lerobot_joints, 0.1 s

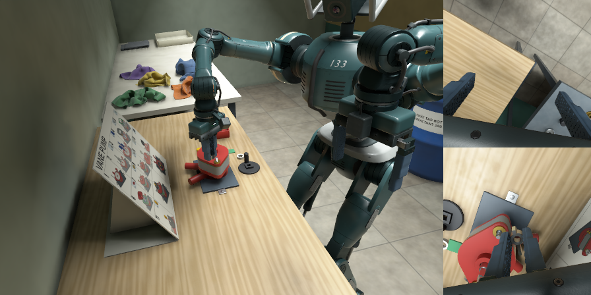R joints 108 19 -110 86 -72 78 -48, 494 -63 132, 1 -1 -100, 94 35 1, 17. L joints -17 125 26 97 124 -92 21, 406 389 290, 0 0 -100, 0 100 0, 110. Torso joints 353. Base. Camera 850 689 624, -41 -77 -49, -86 50 -8
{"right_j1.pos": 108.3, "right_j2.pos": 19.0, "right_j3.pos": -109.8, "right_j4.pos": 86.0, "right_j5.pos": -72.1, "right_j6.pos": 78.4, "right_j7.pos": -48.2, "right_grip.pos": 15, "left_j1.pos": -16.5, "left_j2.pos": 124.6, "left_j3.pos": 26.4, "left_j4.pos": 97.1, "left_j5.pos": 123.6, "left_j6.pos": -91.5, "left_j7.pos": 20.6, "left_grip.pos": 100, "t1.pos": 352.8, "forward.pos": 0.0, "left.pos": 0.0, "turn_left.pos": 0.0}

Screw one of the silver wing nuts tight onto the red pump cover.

{"right_j1.pos": 109.1, "right_j2.pos": 22.6, "right_j3.pos": -110.4, "right_j4.pos": 92.6, "right_j5.pos": -72.8, "right_j6.pos": 77.6, "right_j7.pos": -45.3, "right_grip.pos": 8, "left_j1.pos": -16.7, "left_j2.pos": 124.7, "left_j3.pos": 26.3, "left_j4.pos": 97.0, "left_j5.pos": 123.6, "left_j6.pos": -91.4, "left_j7.pos": 20.6, "left_grip.pos": 100, "t1.pos": 352.8, "forward.pos": -0.2, "left.pos": -0.1, "turn_left.pos": 0.0}
